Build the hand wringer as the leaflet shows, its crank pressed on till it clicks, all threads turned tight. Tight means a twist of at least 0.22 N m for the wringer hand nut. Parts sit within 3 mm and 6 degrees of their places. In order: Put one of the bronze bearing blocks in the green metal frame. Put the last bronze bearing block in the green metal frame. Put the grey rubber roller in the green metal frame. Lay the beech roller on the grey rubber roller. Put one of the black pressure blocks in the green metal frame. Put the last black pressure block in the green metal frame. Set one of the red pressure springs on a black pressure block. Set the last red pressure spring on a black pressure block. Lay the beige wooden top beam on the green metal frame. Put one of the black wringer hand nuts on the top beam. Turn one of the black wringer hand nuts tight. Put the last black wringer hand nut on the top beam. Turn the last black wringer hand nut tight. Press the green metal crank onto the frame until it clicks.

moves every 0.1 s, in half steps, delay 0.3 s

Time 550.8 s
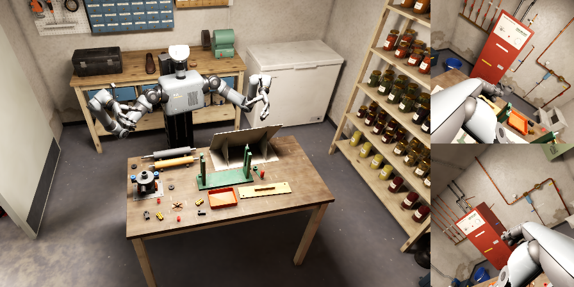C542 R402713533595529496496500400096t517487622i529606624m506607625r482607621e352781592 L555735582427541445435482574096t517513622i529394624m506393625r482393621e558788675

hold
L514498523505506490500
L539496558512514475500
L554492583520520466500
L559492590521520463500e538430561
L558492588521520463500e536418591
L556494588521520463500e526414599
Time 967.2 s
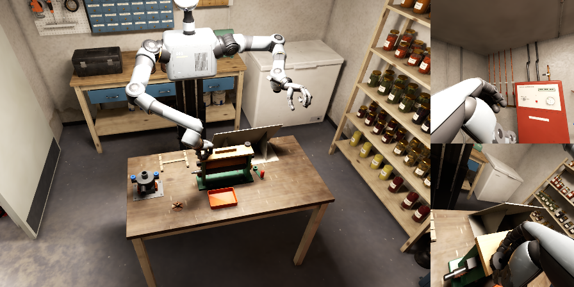C542 R484763516499600499572501570024t515526623i525568625m506565623r487540561e404684542 L596687523504557418428558537044t517484623i526423625m506423625r487460567e589670660

R503500508501580497500r500501498e452498519 L501500504
R505500509501574496500e459530527
R507500508499576496500r500501499e464560538
R510500509499580498500
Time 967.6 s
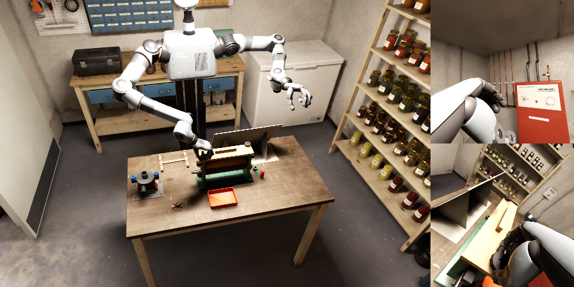C542 R484763516498600500600502509024t515526623i525568624m506564623r487541558e388680545 L596687523504557418428558537044t517484623i526423625m506423625r487460567e589670660

R509500507499586498500
R511500507497596497500t506514497r500501499
R510498505497604497500
R511498502497606497500e558580533
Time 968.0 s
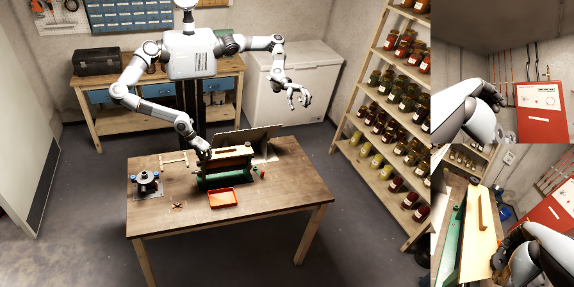C542 R484764516499600501589502454024t515526623i525568624m506564623r487542557e380690552 L595687523504557418428558538044t517484623i526423625m506423625r487460567e589670660

R513498502497606499500e578566524
R513498500497606499500e592558521
R513498500497590499500e588544516
R513498500498550501500
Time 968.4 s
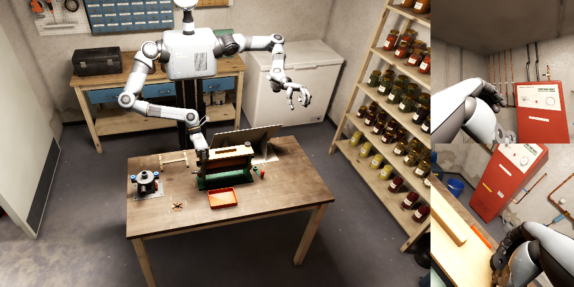C542 R483764517500600501533501406024t515526623i525568624m506564623r486543556e386708561 L595686523504557418428558537044t517484623i526423625m506423625r487460567e589670660

R512498498498516501500
Rt507513497
hold
Rt504508498i500496499m500498499
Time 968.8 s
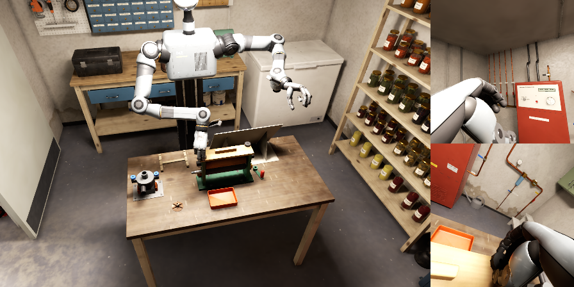C542 R484764517499600501482501402024t515526623i525568624m506565623r486543556e401717565 L596686523504557418428558537044t517484623i526423625m506423625r487460567e589670660

R513498495499496498500t500501500i500499500m500499500
Rt499499500i500501500m500501500
R512498498500494500500t500499500i500502500m500502500
R508498499t501499500i500503500m500502500
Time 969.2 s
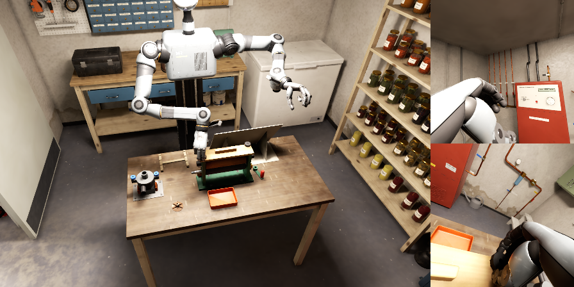C542 R484764517500600500482500402024t515526623i525568624m506565623r486543556e401717565 L595686523504557418428558537044t517484623i526423625m506423625r487460567e589670660

R504498501498494501500t501499500i500503500m500502500
R503498501498480501500t502496500i500505500m500506500r500499503 L499500498
R501500502500442500500t502495500m500507500r500499505
R498500501500408500500t502497500r500500506e418454482
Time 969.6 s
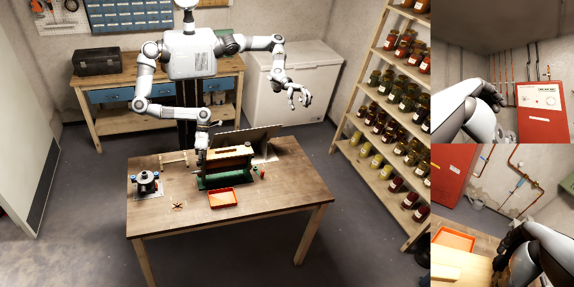C542 R485764516500600500485500401031t514522623i526570624m506569624r486543556e401717564 L596687523504557418428558537044t517484623i526423625m506423625r487460567e589670660

R494500502500396500500m500502500r500499505 Le501492497
R494500502501394502500r500499505 L496498499
R499500503503392501500r500499504
R501498502502396499500r500499503e470408457
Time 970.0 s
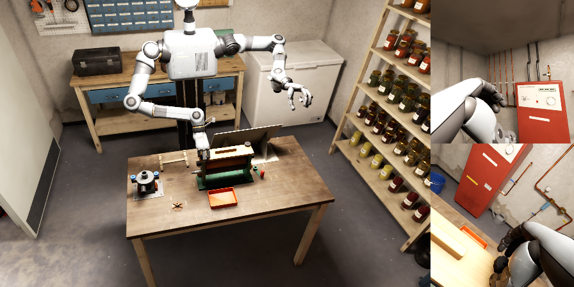C542 R486764517500600500533500406040t516518623i526574624m506576624r487542561e391712562 L596687523504557418428558537044t517484623i526423625m506423625r487460567e589670660

R501498502502408499500
R500498500502418499500
R497498499500424500500 L501500502
R497498497500426500500 L501500502
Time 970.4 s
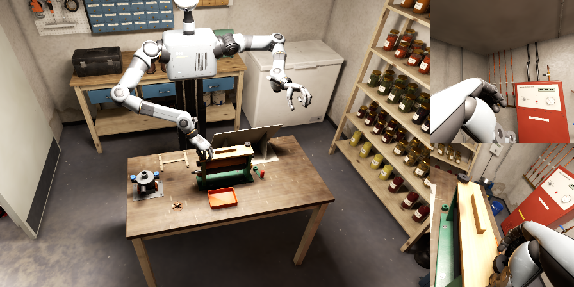C542 R485764518499600500589501454040t517518623i526575624m506576624r487540566e380696555 L596687523504557418428558537044t517484623i526423625m506423625r487460567e589668659

R497498499501428502500 L501500502
R500498500503420501500e547518488
R501498502503404501500
R499498503503396501500
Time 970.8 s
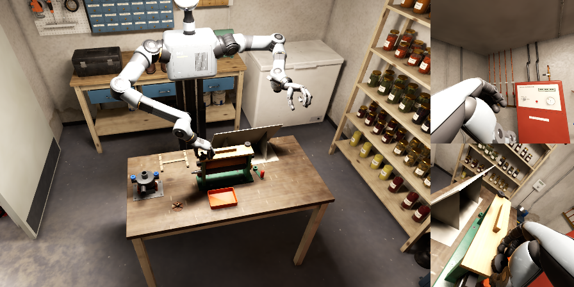C542 R484764517499600499600501508040t517518623i526575624m506576624r487540566e385680546 L596687523504557418428558537044t517484623i526423625m506423625r487460567e589669660

R500498500503394501500
R500498500503392501500
R500498500501392502500e616496493
R499498498499394503500
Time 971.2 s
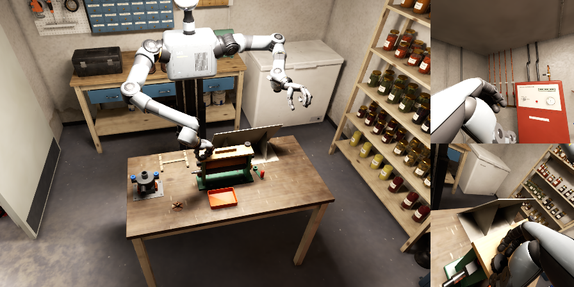C542 R484763517500600499571500570040t517518623i526575624m506576624r487540566e398684544 L596687523504557418428558537044t517484623i526423625m506423625r487460567e589669660

R497498499499394503500
R498498501501420504500
R497498499499462504500
hold
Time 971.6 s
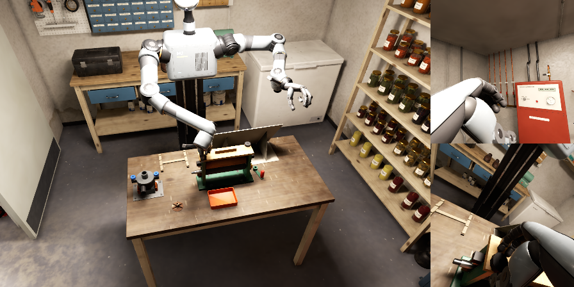C542 R484764517501600500500500600040t517518623i526575624m506576624r487540566e421684543 L596687523504557418428558537044t517484623i526423625m506423625r487460567e589669660

L495498498
hold
hold
hold
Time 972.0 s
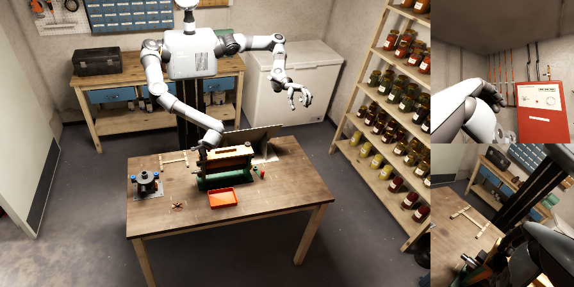C542 R484763517500600500474500597040t517518623i526575624m506576624r487540566e430684544 L596687523504557418428558537044t517484623i526423625m506423625r487460567e589669660

R501500502500502500500t500503500i500498500m500498500
R501500502500504500500t500505500i500496500m500496500 L501500504
R500500500500504500500
R500500500500504500500t500504500i500497500m500496500
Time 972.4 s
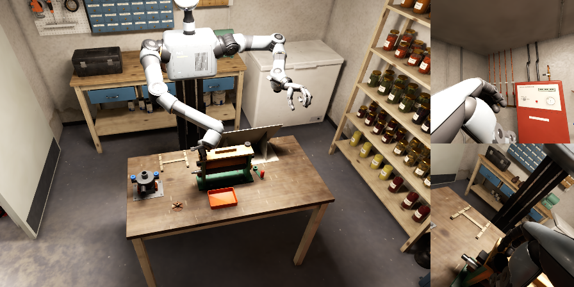C542 R484763517500600500474500597040t517518623i526575624m506576624r487540566e430684544 L596687523504557418428558537044t517484623i526423625m506423625r487460567e589669660

R500500500500504500500t500503500i500497500m500496500
R500500500500506500500t500499500m500496500
Rt500498500i500497500m500496500e497496499
R499500503500510500500t500503499i500501500m500499500
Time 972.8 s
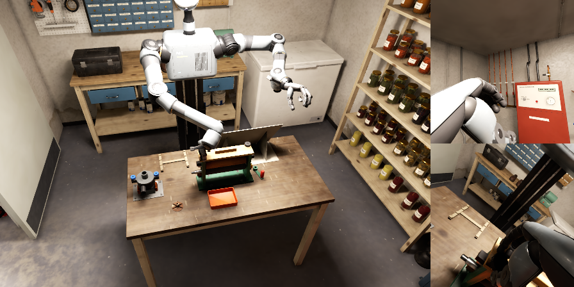C542 R484763517500600500477500597031t517523623i526570624m506571624r487540566e430684544 L596687523504557418428558537044t517484623i526423625m506423625r487460567e589669660

R501500502499540498500t501509498i500498499m500498499r500500498
R500500500499574498500i500498500r500500497e431504490
R498500501501588497500t501509499
R495500504501592497500t502510498i500496499m500498499r500500497e401502496 L496498499
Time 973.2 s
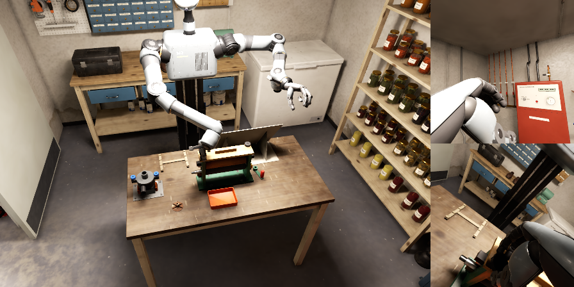C542 R484763517500600500485500599029t517523623i526569624m506568624r487540566e429684544 L596687523504557418428558537044t517484623i526423625m506423625r487460567e589669660

R496500506501594497500t502511498i500495499r500500497
R498500507502592499500t503513497i500494498m500497499
R501500508502592499500t504515497i499493499m500496499r500500497e411490512
R503500508499592498500t505516496i499492498m500495499e416482515
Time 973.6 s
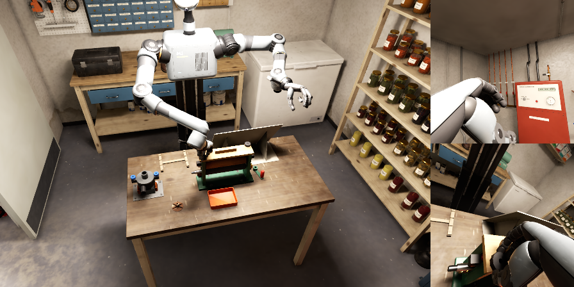C542 R484764516500600499548501588025t515526623i526569624m506566623r487540563e412685542 L596687523504558418428558537044t517484623i526423625m506423625r487460567e589669660

R503500508499586498500t505517496r500501497e433478513
R505500507499580498500t505519495i499490497m500494498
R505500509501558497500i499490498r500501498
R505500509501526496500i499491498r500501499
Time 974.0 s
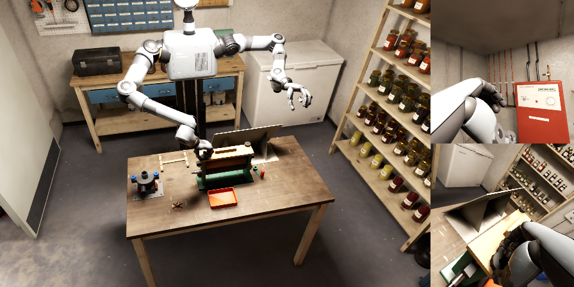C542 R484764516499600500592501538024t515526623i525568624m506565623r487540559e393683544 L596687523504557418428558537044t517484623i526423625m506423625r487460567e589669660

Rt506518495r500501499
Rt506517496i499492498m500496499r500501499 L503500503
Rt506515496i499493498r500501499
R507500508500500500500t507528491i499487496m500491497r500500501
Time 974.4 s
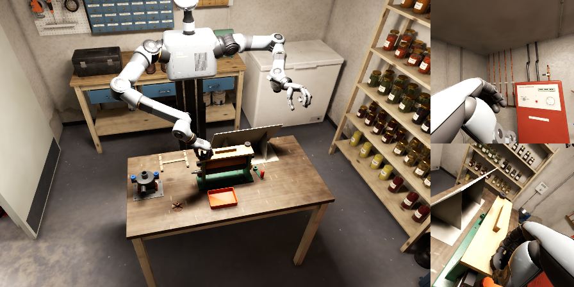C542 R484764516500600500600500506023t514526623i525567624m506565623r487542557e386680546 L596687523504557418428558537044t517484623i526423625m506423625r487460567e589669660

R507500508500502500500t509542480i498479492m500483492
R505500509500504500500t509545478i498477492m500482492r500500501
R505500509500504500500t509546477i498476491m500482491r500501499
R507500508500522500500t510545477e489518510
